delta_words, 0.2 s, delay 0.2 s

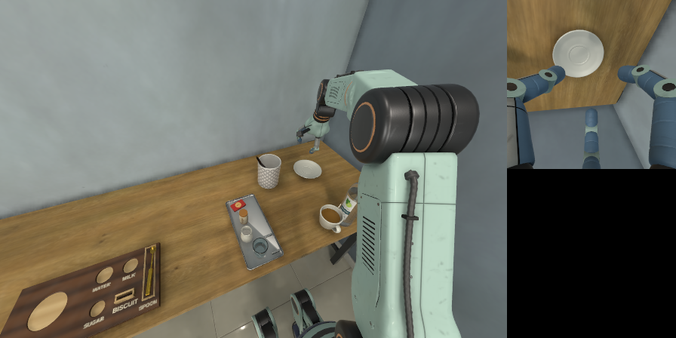R 248 424 624, 2 95 31, -4 -31 95, 70, tips 0 -43 147, 37 22 147, -37 21 147. Base. Head -22 43. Camera 642, 0 68 73, 100 0 0

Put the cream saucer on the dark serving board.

R down 45 away 1 open 1t500500500i500500500m500500500 B500500500
